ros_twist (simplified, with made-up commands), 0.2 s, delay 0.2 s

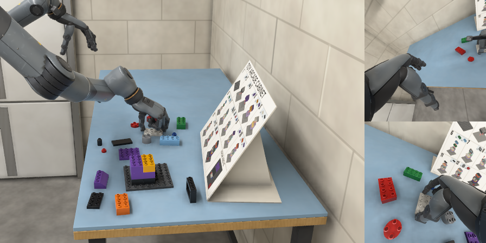R 650 -174 15, 14 18 -97, 69 -73 -3, 38, tips 17 7 124, 27 79 124, 6 44 71, -13 40 63. L 527 122 248, 0 0 -100, -100 0 0, 96, tips 17 13 122, 29 -106 123, 6 -107 125, -18 -107 121. Base. Camera -115 -1295 617, 57 72 -39, 79 -61 2

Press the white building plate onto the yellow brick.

right_twist: {linear: {x: 0.003, y: 0.003, z: -0.014}, angular: {x: 0.00, y: 0.00, z: 0.00}}
right_gripper: {position: 0.037}
right_thumb: {thumb_x: 0.000, thumb_y: 0.000, thumb_z: 0.000}
right_index: {index_x: 0.001, index_y: -0.001, index_z: -0.006}
right_middle: {middle_x: 0.000, middle_y: 0.000, middle_z: 0.008}
right_ring: {ring_x: 0.000, ring_y: 0.001, ring_z: 0.005}
left_twist: {linear: {x: 0.000, y: 0.000, z: 0.000}, angular: {x: 0.00, y: 0.00, z: 0.00}}
left_gripper: {position: 0.096}
left_thumb: {thumb_x: 0.000, thumb_y: 0.000, thumb_z: 0.000}
left_index: {index_x: 0.000, index_y: 0.000, index_z: 0.000}
left_middle: {middle_x: 0.000, middle_y: 0.000, middle_z: 0.000}
left_ring: {ring_x: 0.000, ring_y: 0.000, ring_z: 0.000}
cmd_vel: {linear: {x: 0.000, y: 0.000}, angular: {z: 0.00}}
